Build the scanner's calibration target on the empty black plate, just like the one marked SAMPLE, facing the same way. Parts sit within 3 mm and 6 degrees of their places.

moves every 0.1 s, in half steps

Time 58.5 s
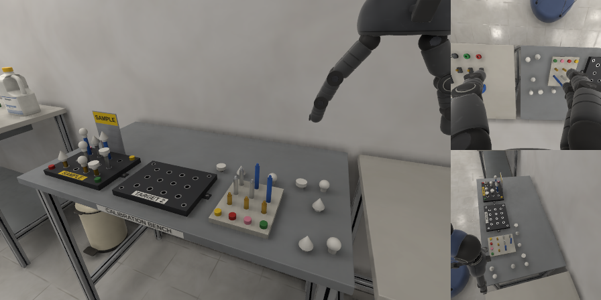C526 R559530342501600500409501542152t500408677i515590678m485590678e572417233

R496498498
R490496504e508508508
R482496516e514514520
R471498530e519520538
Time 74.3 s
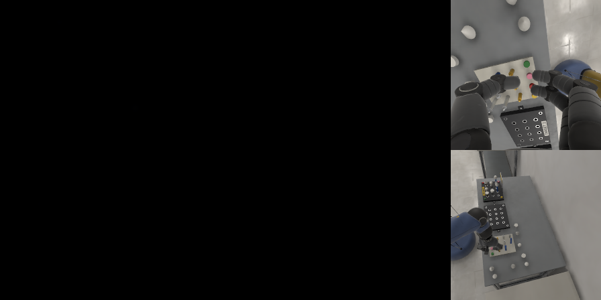C526 R521584366499600501436500423019t500478659i515520660m485520660e521487258

R520496484e498504486 B502513500
R518498486e498504486 B502513500
R516496484e498504486 B502513501
R516496486e498502488 B502512500
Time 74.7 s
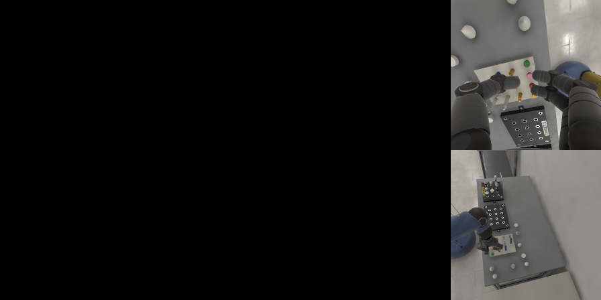C526 R521584366499600501436500423019t500478659i515520660m485520660e515487258

R516496486e498502488 B502511500
R516498486e498504488 B502511500
R516498486e498504490 B502511500
R514496486e498502490 B502511500
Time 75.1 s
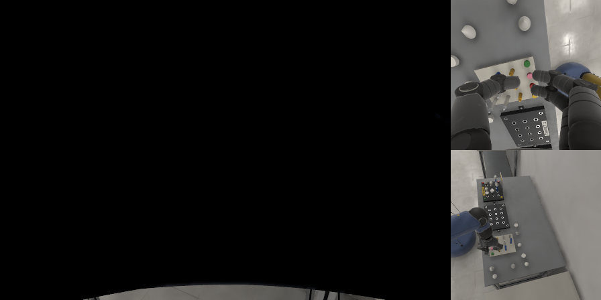C526 R521584366499600501436500423019t500478659i515520660m485520660e511487258

R514496488e498502490 B502511500
R514496488e498502492 B502510500
R514496488e498502490 B502510500
R514496488e500506492 B502509500
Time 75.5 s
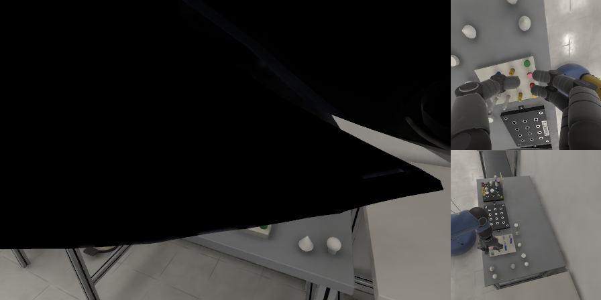C526 R521584366499600501436500423019t500478659i515520660m485520660e506487259

R510498490e500504494 B502509500
R510496490e498500492 B501509500
R510496490 B501508500
R510496490 B501507500
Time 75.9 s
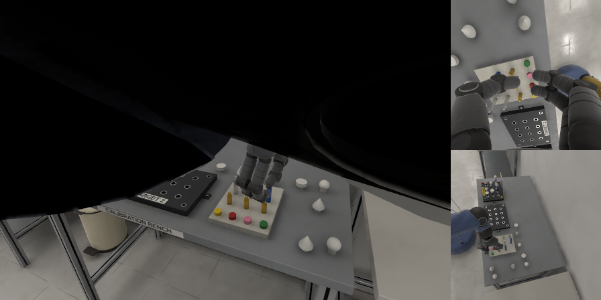C526 R521584366499600501436500423019t500478659i515520660m485520660e503487260

R510498492 B501507500
R508496492e500504496 B501507500
R506496492e498498496 B502507500
R506496492e498498496 B501506500
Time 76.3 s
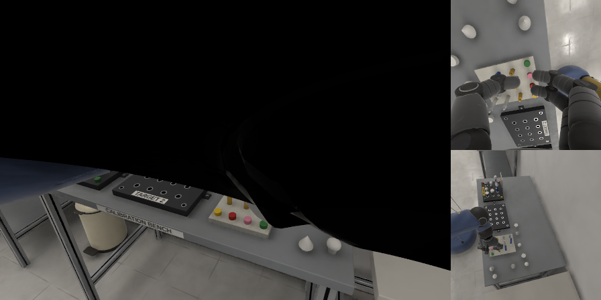C526 R521584366499600501436500423019t500478659i515520660m485520660e500487260

R506496494 B501505500
R506496492 B501505500
R506498494 B501505500
R504496494 B501504500
